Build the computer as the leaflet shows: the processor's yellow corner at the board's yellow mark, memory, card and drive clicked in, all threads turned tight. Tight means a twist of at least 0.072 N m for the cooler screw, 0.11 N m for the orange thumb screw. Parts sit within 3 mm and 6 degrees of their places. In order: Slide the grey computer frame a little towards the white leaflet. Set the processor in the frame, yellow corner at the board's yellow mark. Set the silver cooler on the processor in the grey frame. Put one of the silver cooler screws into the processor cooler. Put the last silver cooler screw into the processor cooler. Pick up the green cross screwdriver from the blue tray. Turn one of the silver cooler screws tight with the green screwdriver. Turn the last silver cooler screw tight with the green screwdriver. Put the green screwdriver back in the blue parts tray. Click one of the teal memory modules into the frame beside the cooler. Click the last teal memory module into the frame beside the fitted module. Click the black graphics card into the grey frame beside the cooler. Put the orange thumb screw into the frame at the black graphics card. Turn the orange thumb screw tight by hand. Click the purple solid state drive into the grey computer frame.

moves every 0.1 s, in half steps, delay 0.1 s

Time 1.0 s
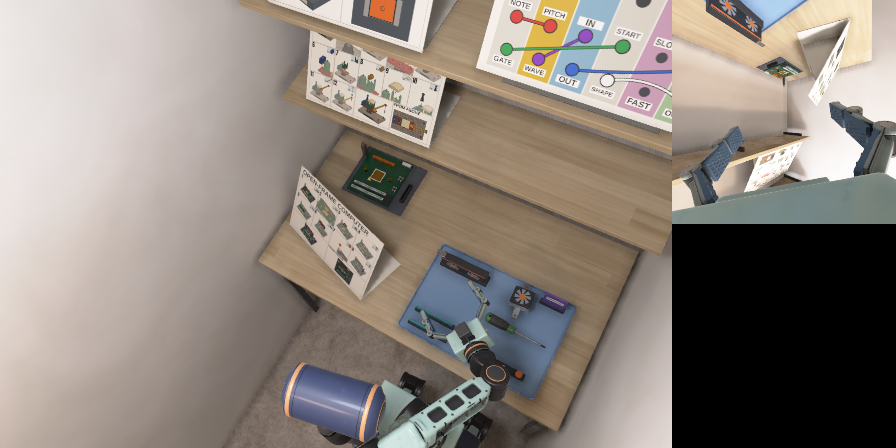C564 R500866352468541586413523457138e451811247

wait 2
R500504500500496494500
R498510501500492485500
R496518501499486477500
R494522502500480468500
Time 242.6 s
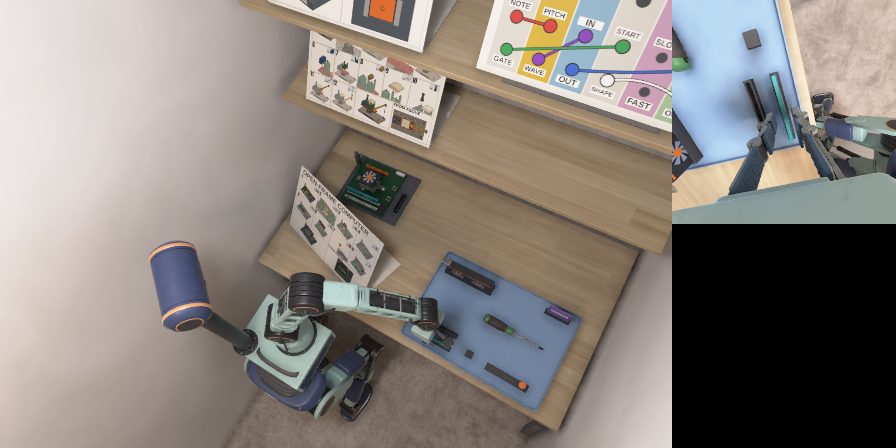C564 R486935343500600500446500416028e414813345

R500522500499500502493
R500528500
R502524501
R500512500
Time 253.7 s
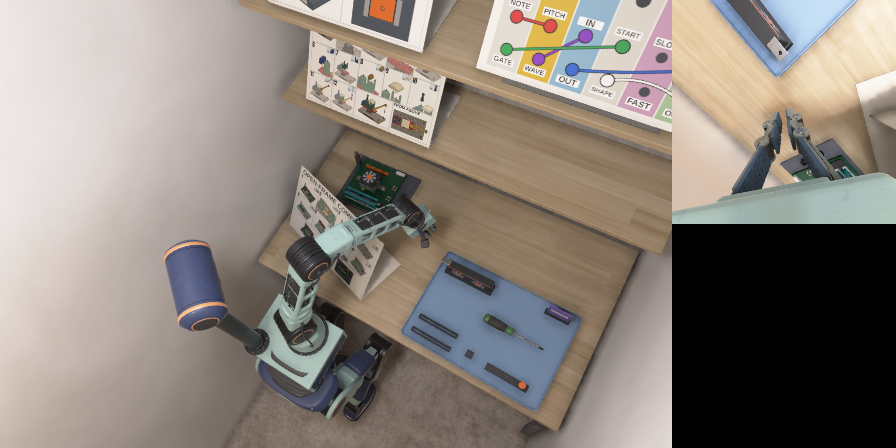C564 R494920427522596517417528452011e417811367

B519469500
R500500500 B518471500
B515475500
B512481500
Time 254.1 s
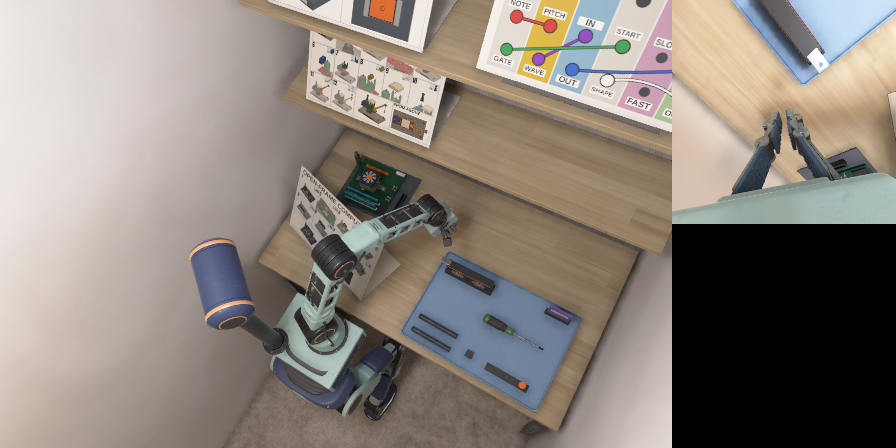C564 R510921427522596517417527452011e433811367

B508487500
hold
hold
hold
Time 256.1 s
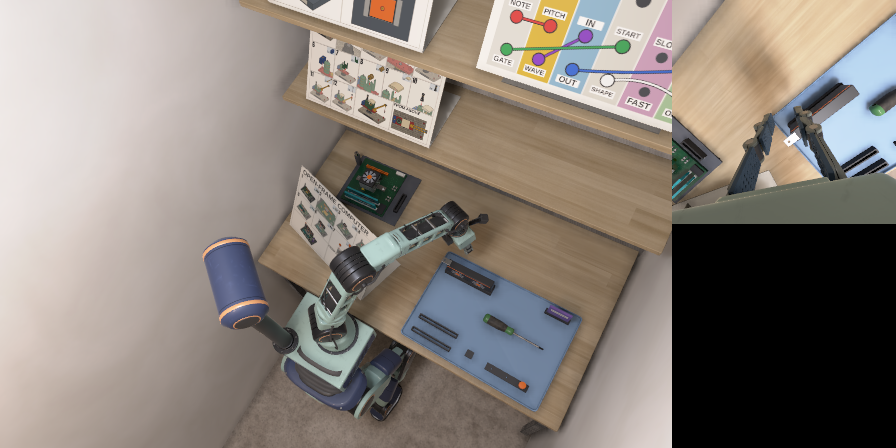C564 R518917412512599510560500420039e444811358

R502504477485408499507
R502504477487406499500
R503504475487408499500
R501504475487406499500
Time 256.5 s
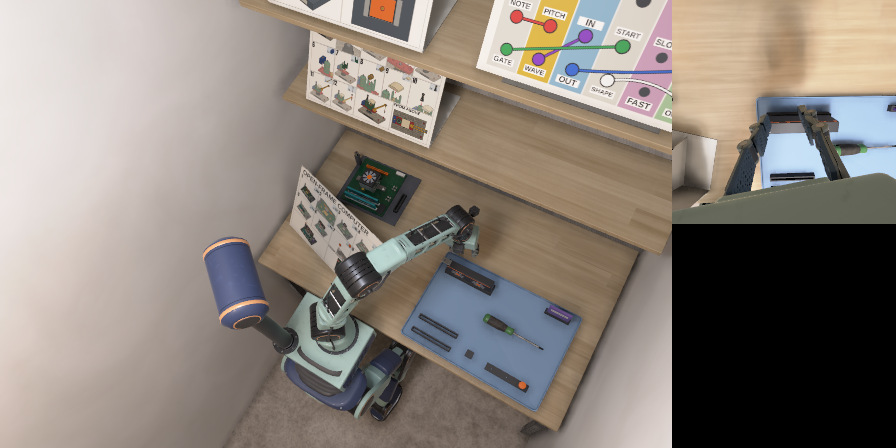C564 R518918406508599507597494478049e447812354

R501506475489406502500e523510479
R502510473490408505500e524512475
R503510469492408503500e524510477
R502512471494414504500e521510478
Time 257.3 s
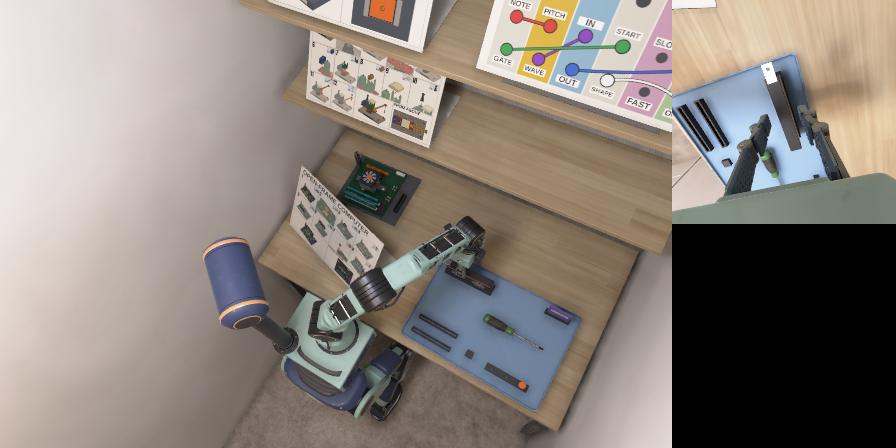C564 R519923395500600501556499583049e455816345

R501506498500498500500
hold
hold
hold
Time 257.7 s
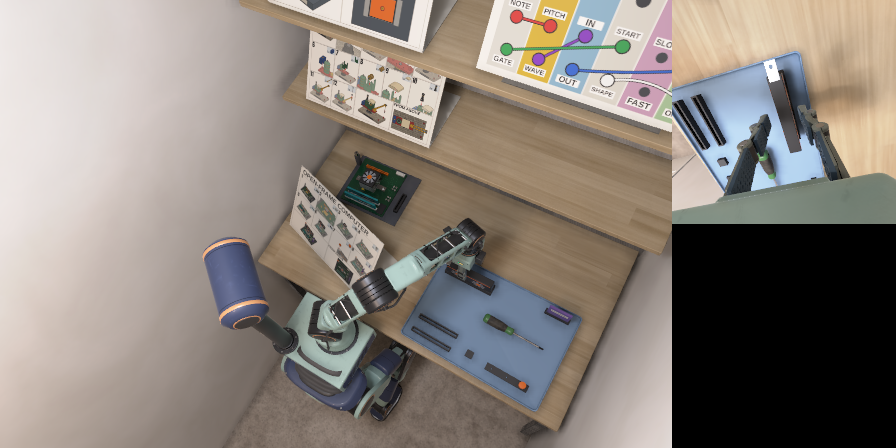C564 R519925395500600500554500584049e456817345

hold
hold
R497502501
hold
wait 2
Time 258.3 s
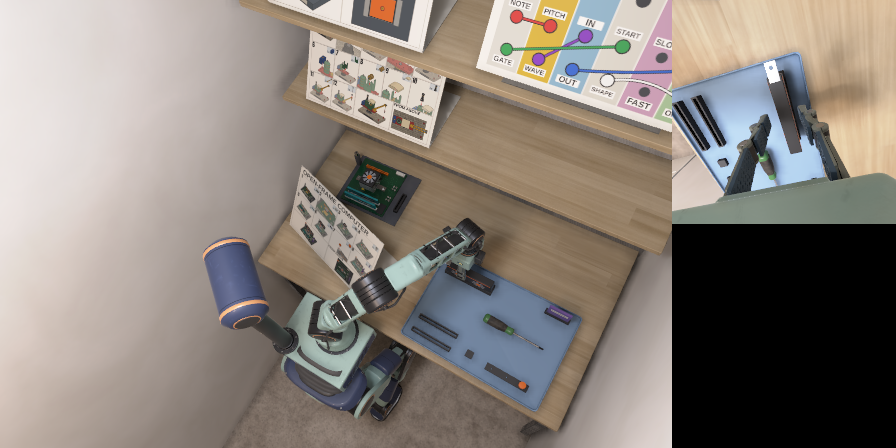C564 R519925395500600500554500584049e456817345

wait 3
R503514499500500500495
R503530499500498500490
R503538499
R502534501
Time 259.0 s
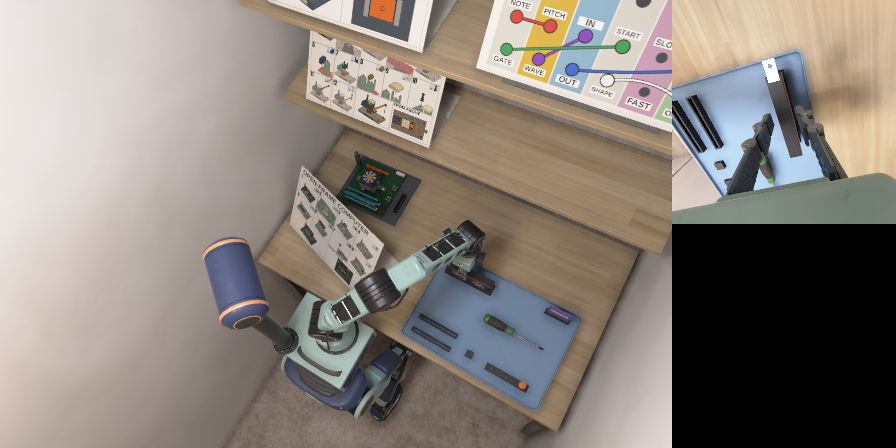C564 R519929395500600500553500585039e458818345

R500520500
R500506500
hold
R500500500499500502475
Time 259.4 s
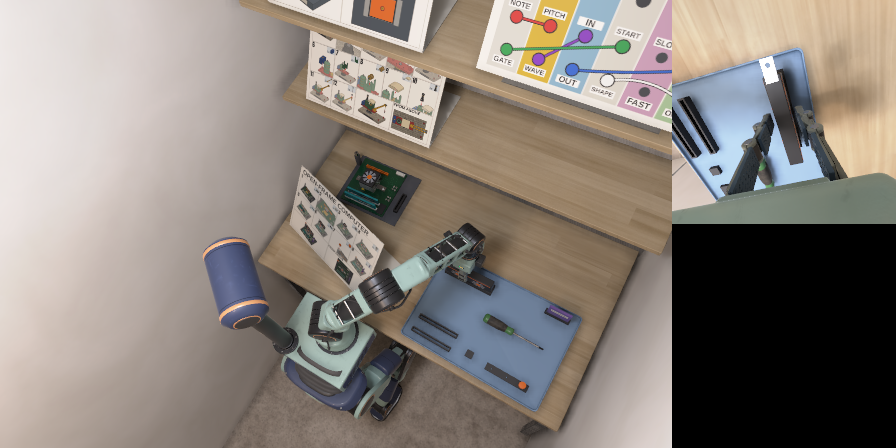C564 R519933395500600500553500585039e460819345

hold
R500500500
hold
hold
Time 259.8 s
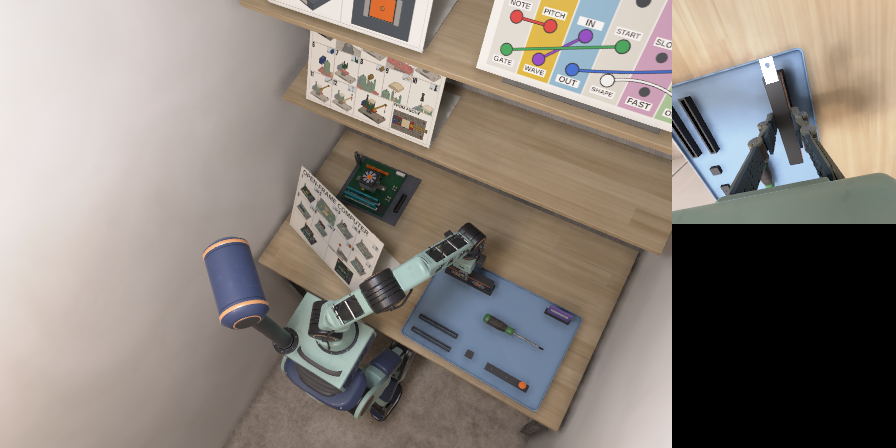C564 R519933395499600500553500585025e461820346

hold
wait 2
R500480500
R499462502
R492450514
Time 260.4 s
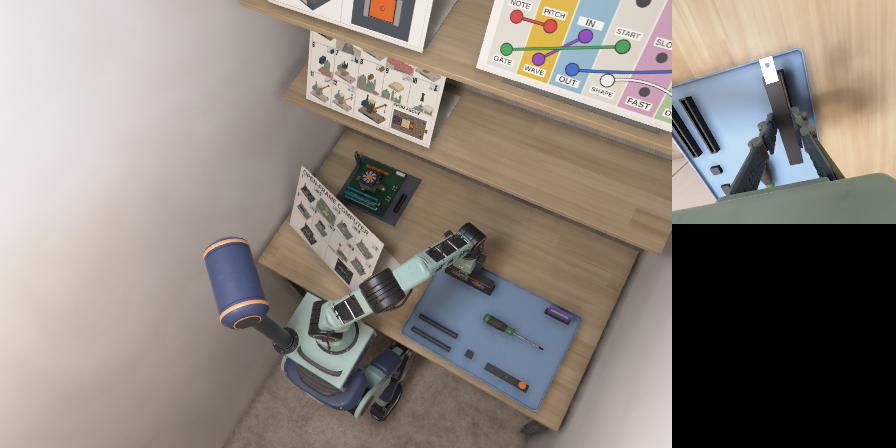C564 R519932395499600500553500585025e460819345

R485450533501500496500
R476464568503500493500
R473478601506500489500
R478490620513500483500
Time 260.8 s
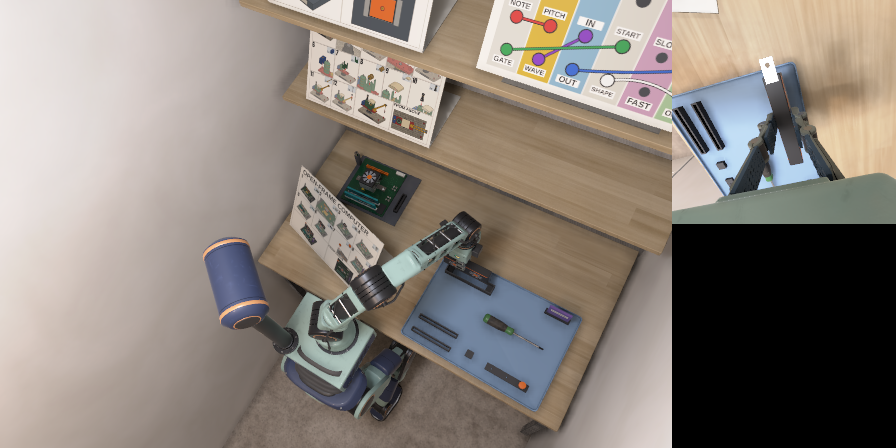C564 R516922403502600501553498584025e455816348

R487492625519498479500
R492494628521498478500
R498494630523500479500
R500494630524500481500
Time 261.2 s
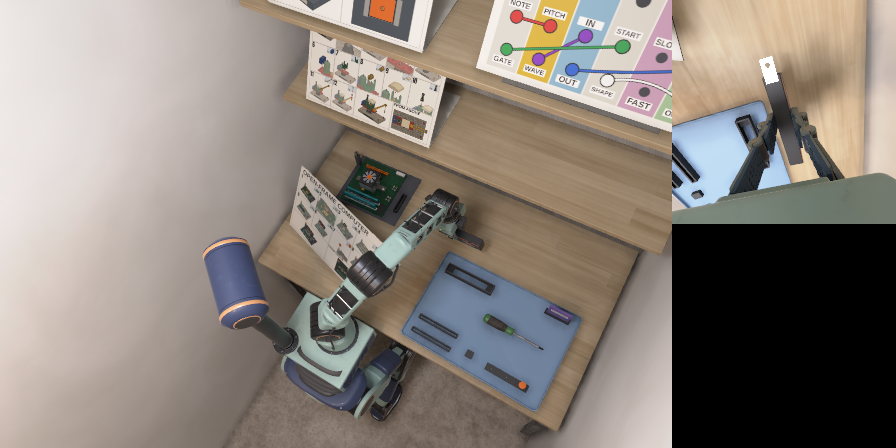C564 R513921430515598513551481584025e453816357

R499496628523498485500
R496496629518498492500
R492496629511498498500
R482498628509498499500
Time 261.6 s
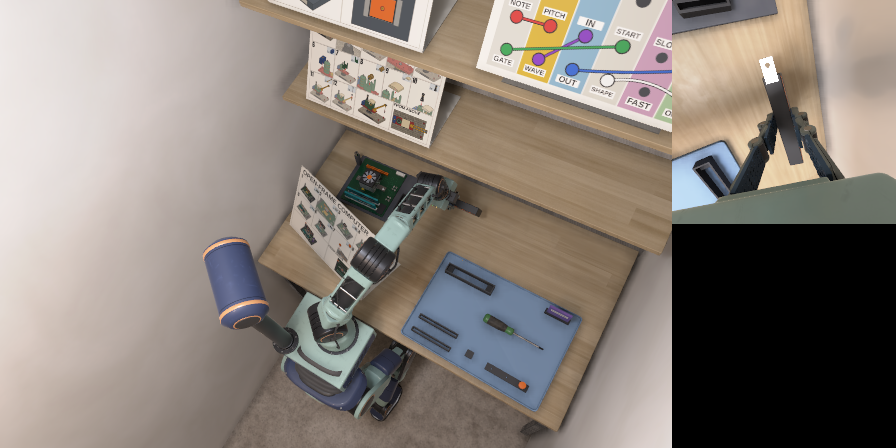C564 R512920458524593527548464580025e456820368

R469498623510496502500
R444496614507496503500e508536563
R425500598504498506500
R400500571496498511500
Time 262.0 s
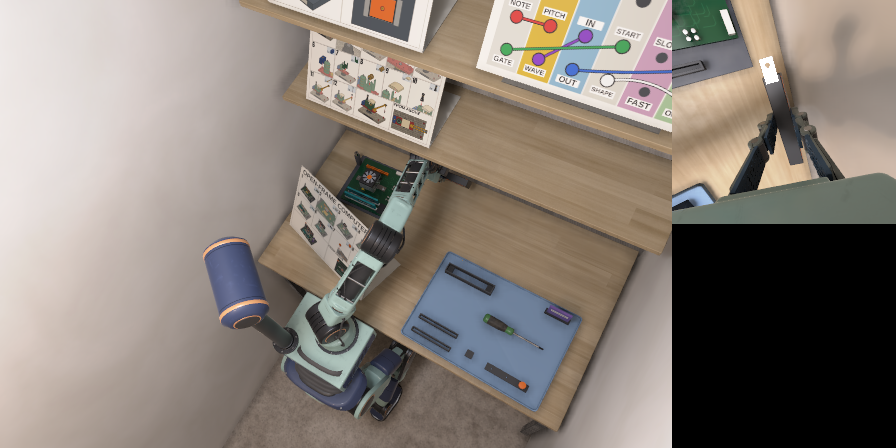C564 R504921485522592532548462579025e460829384

R385500544487498517500
R375502525480498518500
R373504514474498518500
R370504515470498517500
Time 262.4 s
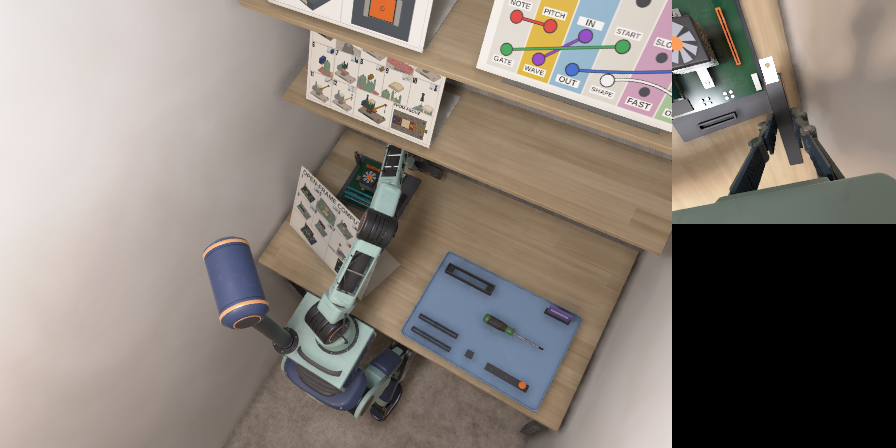C564 R480922496511597523550475583025e456833396

R378504522474498514500
R390504537479500511500
R417504545487500506500
R447508540
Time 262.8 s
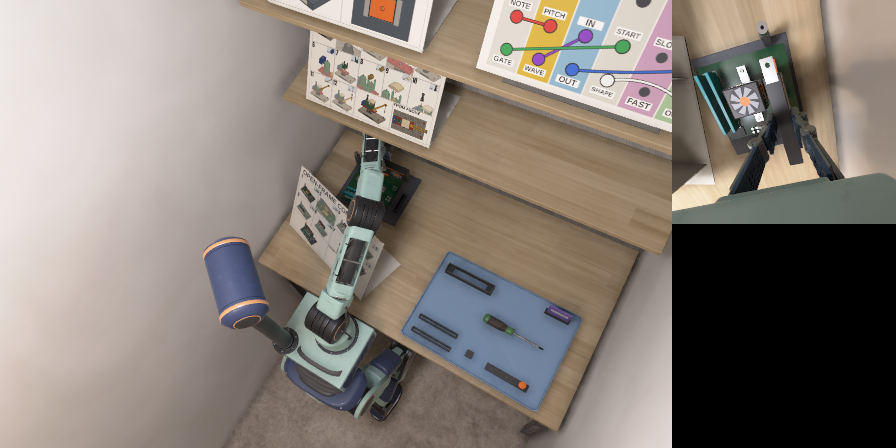C564 R453923502500600503551498586025e446843412

R472510528
R491506514
R497500503
R500496500500500500500
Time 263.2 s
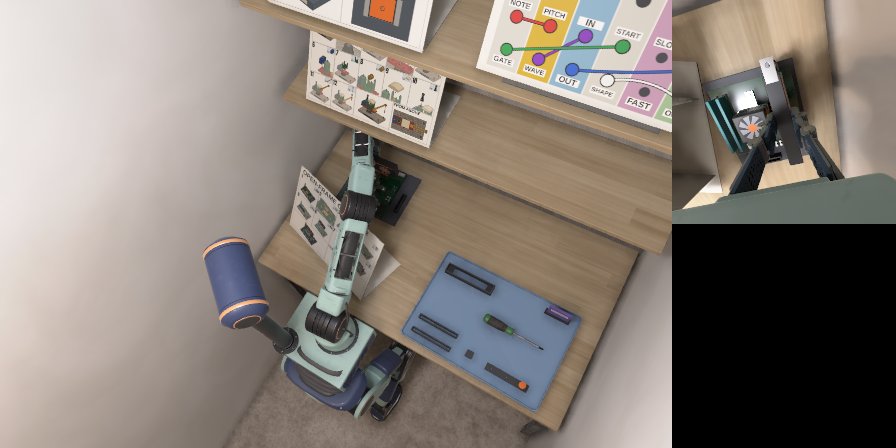C564 R445925508499600500551500586025e441850420

hold
hold
hold
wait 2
R501506498
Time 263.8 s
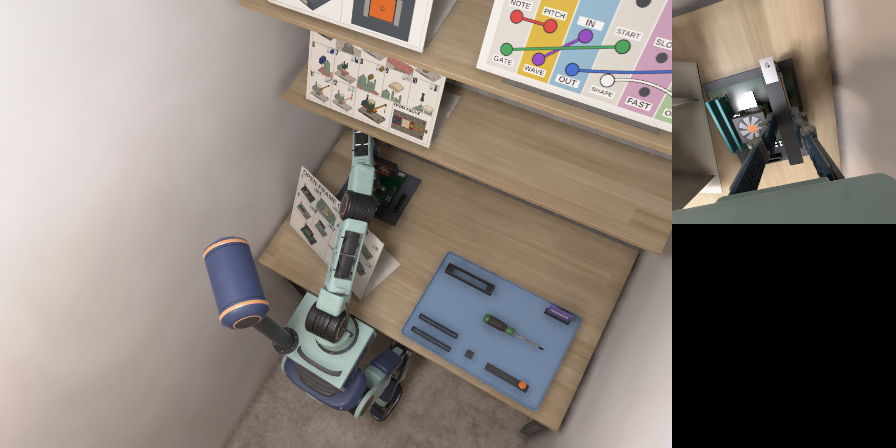C564 R445925508499600500551500586025e441850420

R503514499
R503512499
hold
hold
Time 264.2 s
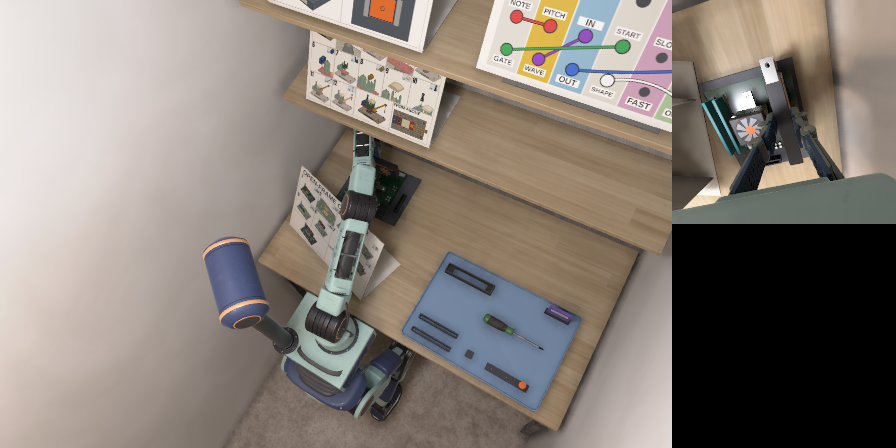C564 R446928508499600500551500586025e442851420

hold
R500502500
R500506500
R501510498498500499500
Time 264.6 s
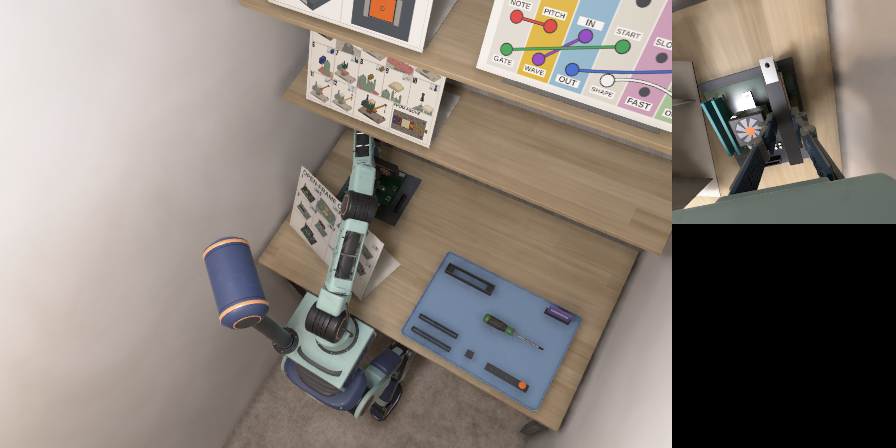C564 R446928508499600500551500586025e442851420

R500510500
R500510500
hold
hold
R501514498
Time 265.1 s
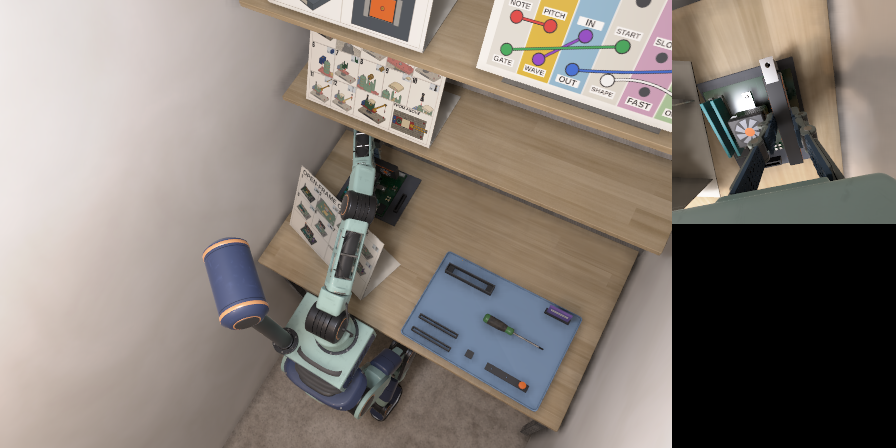C564 R446929508499600500551500586025e441851420

R501520498
R500524500
R500526500
R500526500
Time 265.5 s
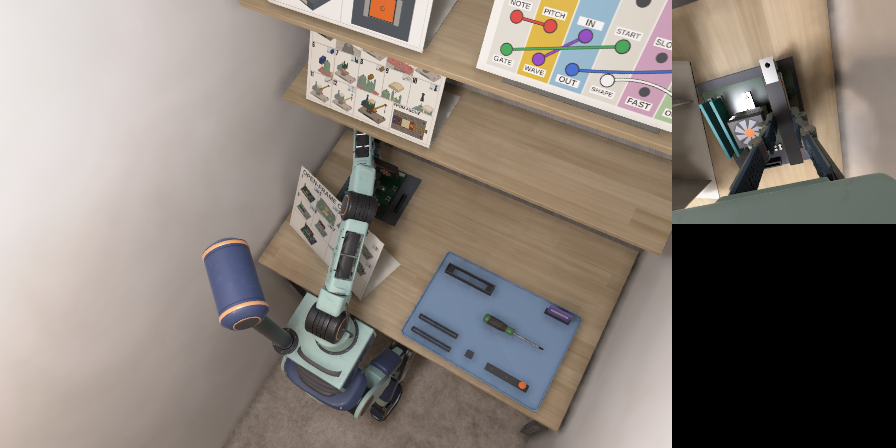C564 R445930508499600500551500586025e442851420

hold
hold
R500506500
R500494500
R500490500
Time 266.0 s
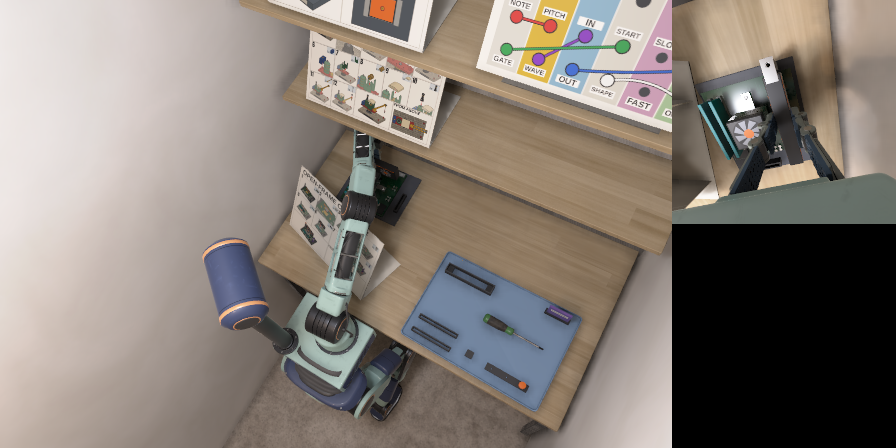C564 R446930508499600500551500586025e442852420

hold
hold
R500496500500500500512
R500498500
R500500500
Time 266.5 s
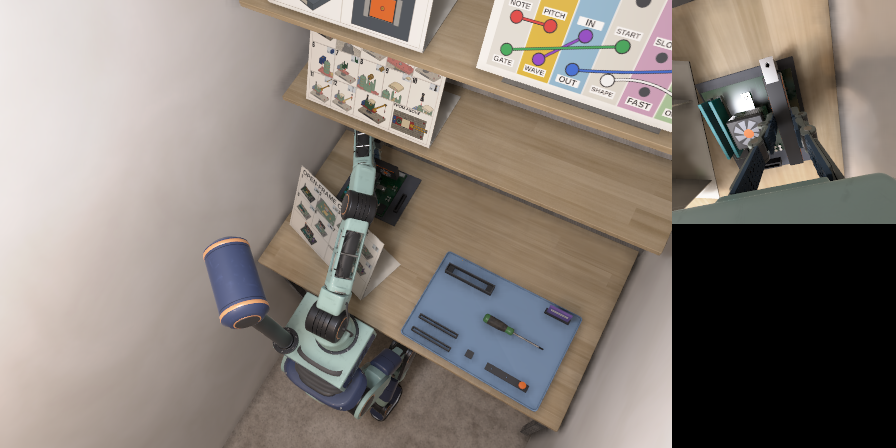C564 R446930508499600500551501586026e442852420

hold
hold
hold
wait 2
R501482498
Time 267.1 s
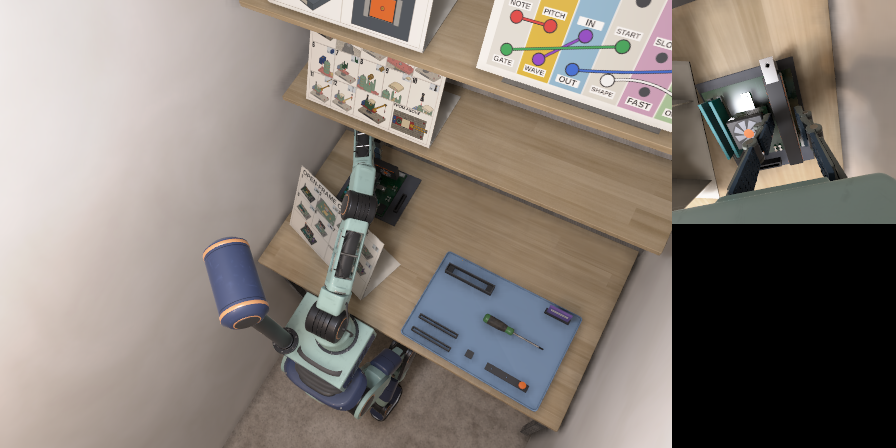C564 R446930508499600500551501586037e442852421

R501464496
R510458480
R522464459500502500500
R541470430503506499500e539428425
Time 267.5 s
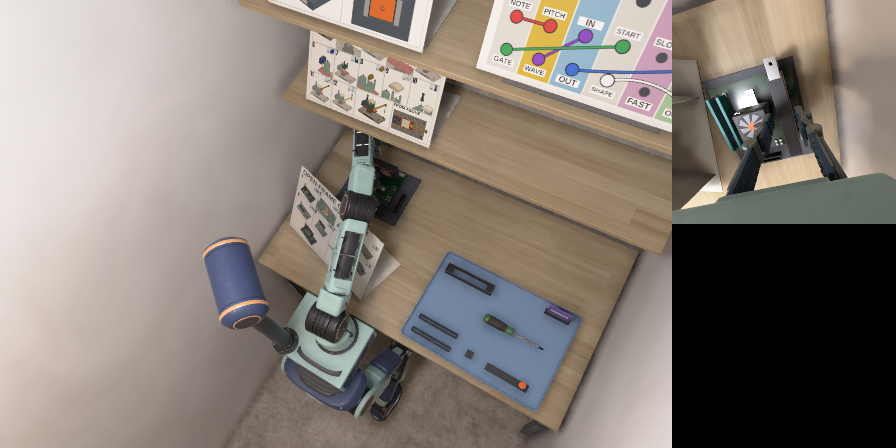C564 R446924506499600500551501586037e442849418

R554478407508508497500e543412399
R564484394510508495500
R568490389513510494500
R567494391514512492500
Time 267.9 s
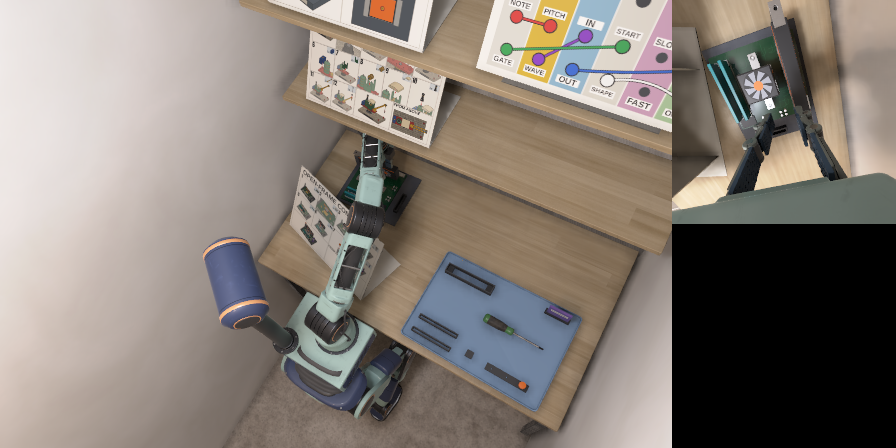C564 R458919488502600506555494583037e449830398

R566496392514512490500
R567498395514512490500
R570498394512514490500
R571498390512514490500
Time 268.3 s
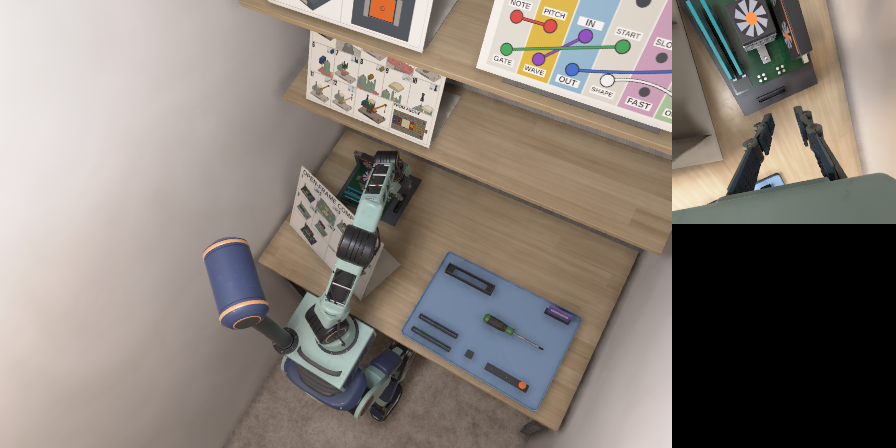C564 R473918464510598518562480576037e444815373

R568500393510514491500
R569502391505516491500
R566502393501518492500
R566502392498518495500
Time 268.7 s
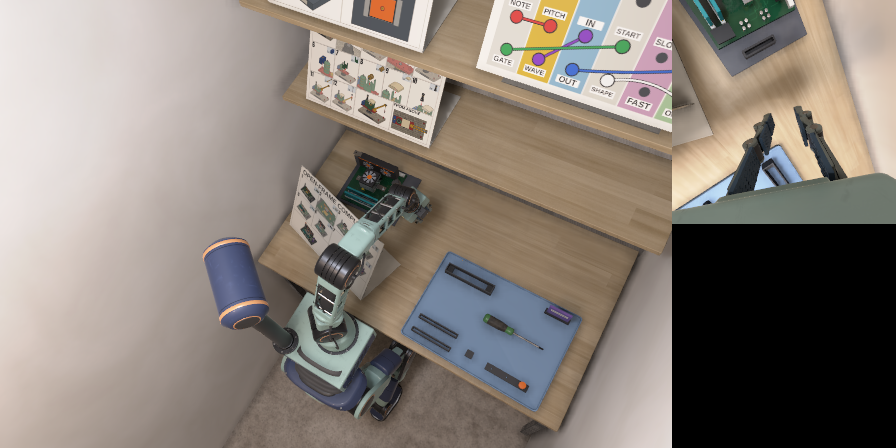C564 R488917440520595524568469566037e433808358

R566502388496518499500
R562504387496518499500
R560504388494516498500
R557504389494516498500
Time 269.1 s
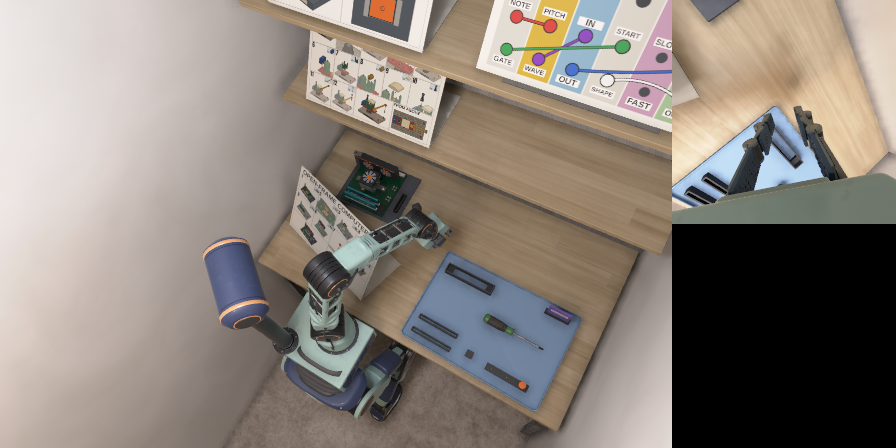C564 R503918416525595520576468557037e427806353

R556506386494518498503
R555506384494518500500
R553506383494518500500e519502477
R552508385490518503500e526506476
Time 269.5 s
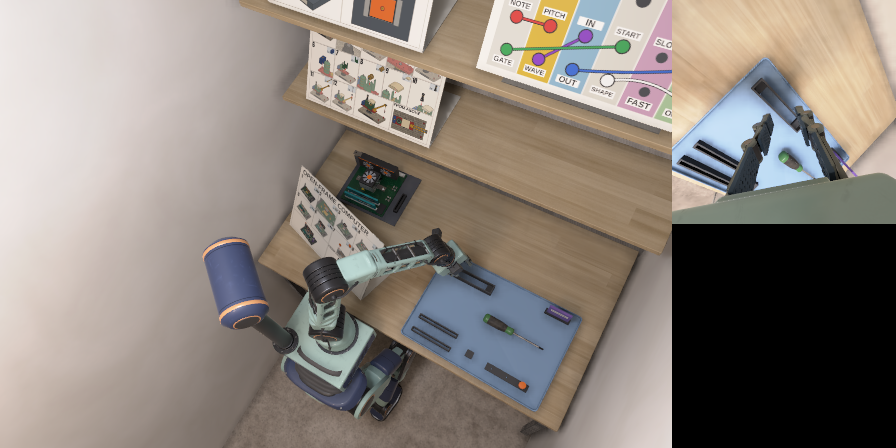C564 R516919390528595514582469548040e428806349

R552508381487518506500e536510477
R548510384486518510500e545514476
R549512382485516511500
R550514380484516513500
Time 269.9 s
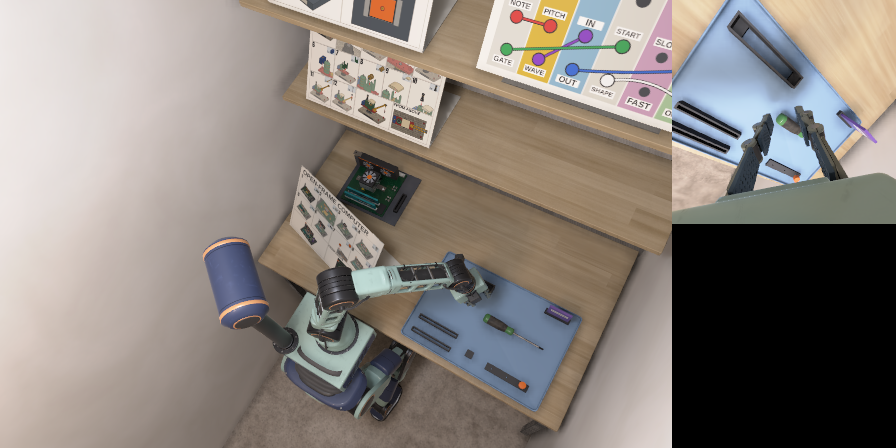C564 R527921365525597503589476539040e436808344

R549514382486516514500
R548516384486514514500
R549520386489514513500
R551524387489512511500
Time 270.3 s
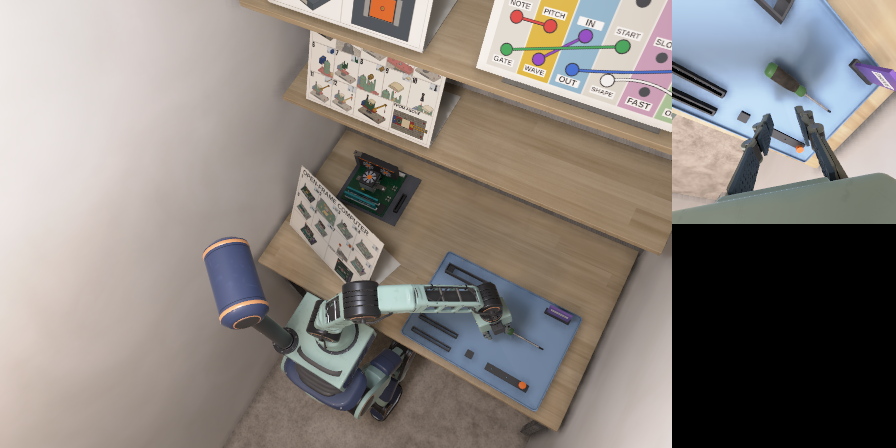C564 R538924338513599491595490530040e450814337

R552526391490510509500
R548534401493508506500
R539538419497506503500
R524538447497504501500
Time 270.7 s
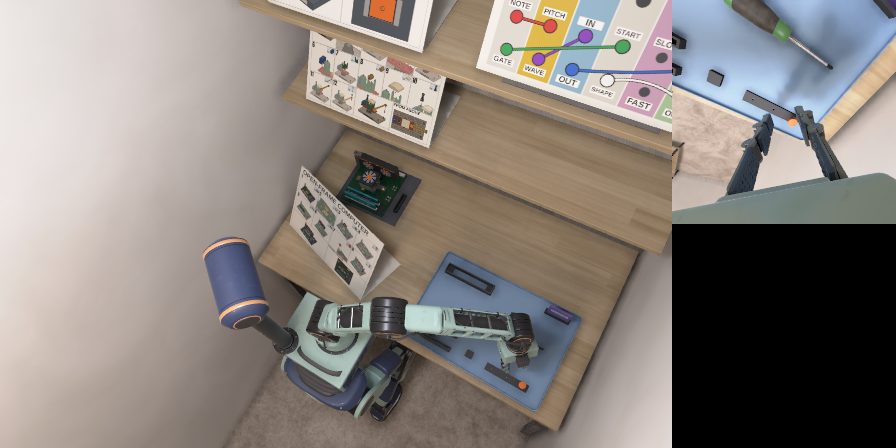C564 R549931315504599485597499522040e465825329

R514534473
R507522492
hold
hold
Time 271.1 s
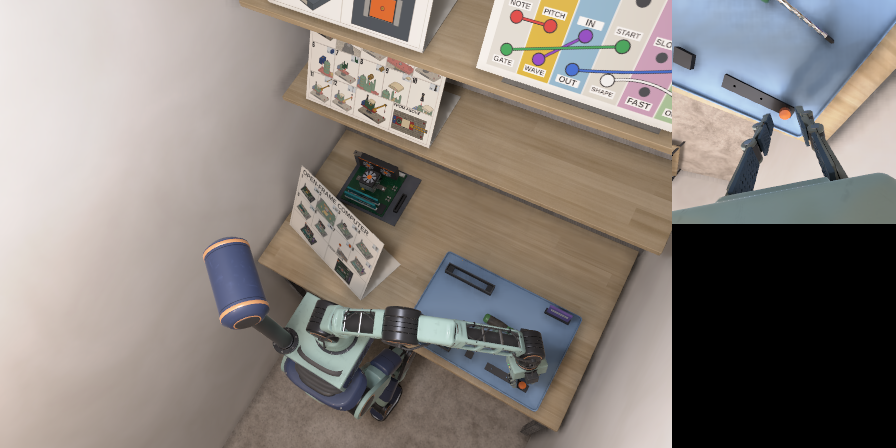C564 R552938307503599484598501521040e471831326

hold
hold
hold
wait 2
R501512498500500500496
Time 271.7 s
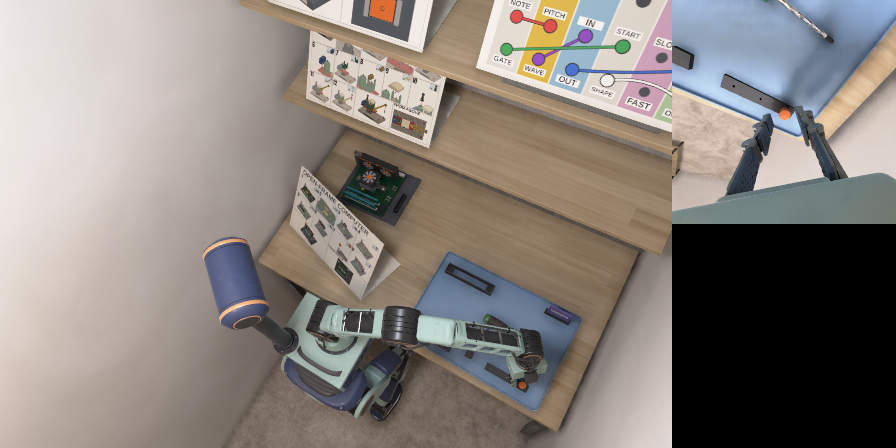C564 R552938307503599484598500521040e470831326

R500524494498500499492
R500528494
R500524494
R501514496
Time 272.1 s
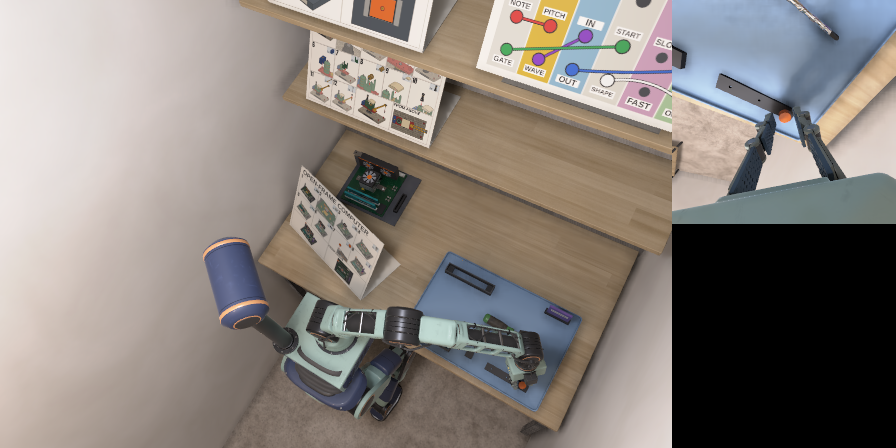C564 R553942306503598483598500521032e472832326

hold
hold
R500500500500500500480
hold
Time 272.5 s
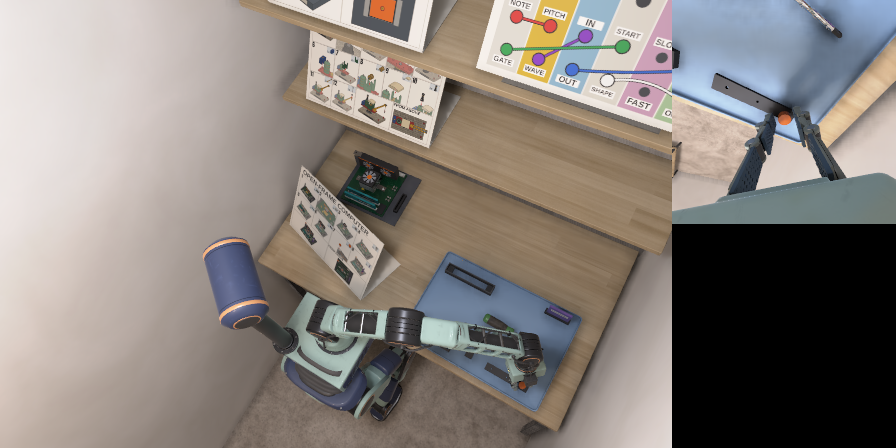C564 R553944306504598483598500521032e472833326

hold
hold
hold
hold
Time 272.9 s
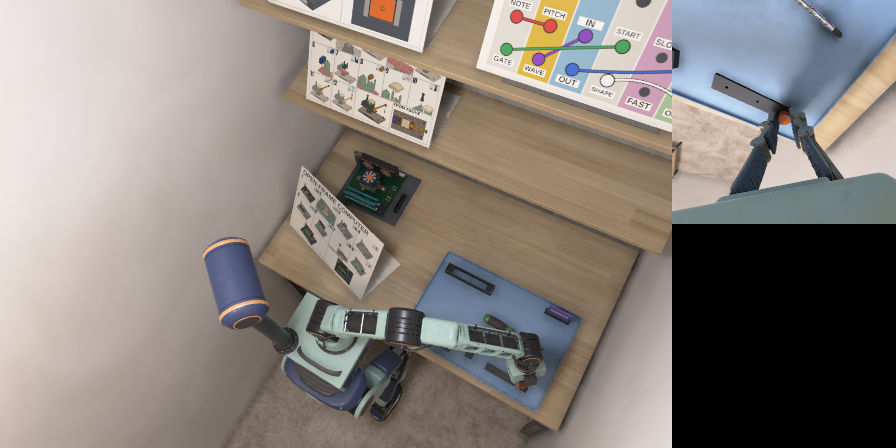C564 R553944305503598483598500521020e472833326

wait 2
R499480502500502500500
R495462509501504498500
R480450535503508497500
R466450562504516495500
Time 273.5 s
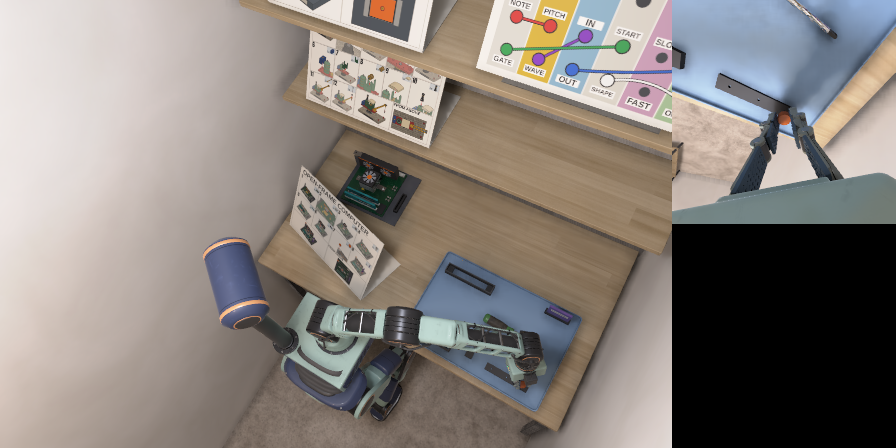C564 R552940306504598483598499519020e471831326

R453454589505524491500
R446462604509528488500
R446470610511532487500
R447476612516536485500
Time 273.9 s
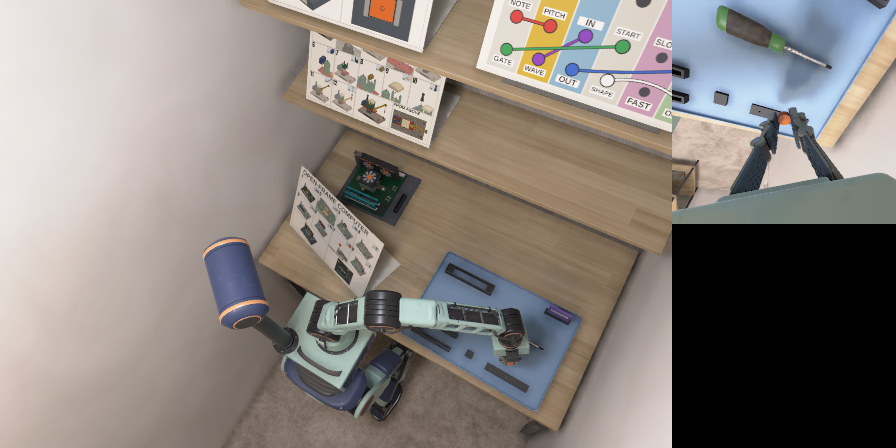C564 R543930324509599486600492503020e458819335

R449480613519538484500
R451482614521538484500
R452484616525542486500
R452486616528544487500
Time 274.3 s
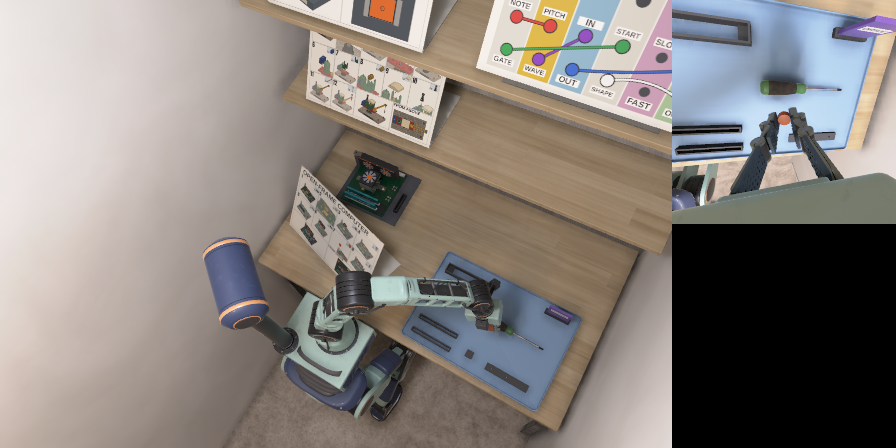C564 R531925349519598495594480473020e443810344

R452488615529546492500
R452488616528548494500
R451490618529548498500
R450490616528548504500
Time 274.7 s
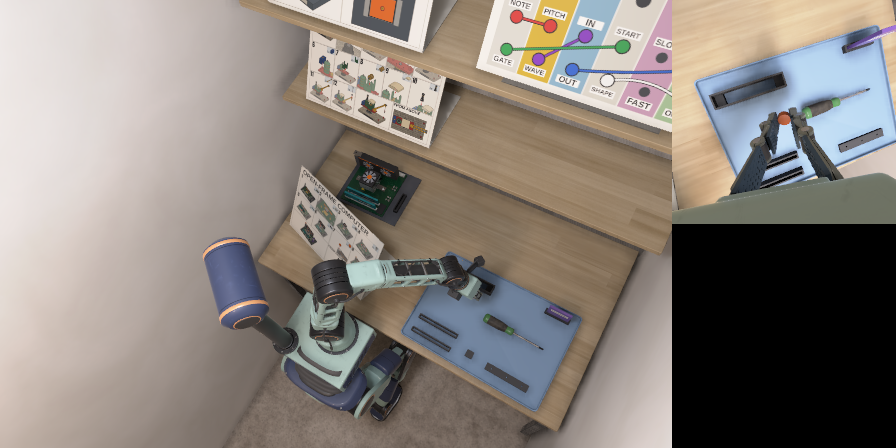C564 R520922375527596506576482438020e430806350

R451490614529550509500
R445492616527552512500
R442492613525554514500
R440492612524554516500
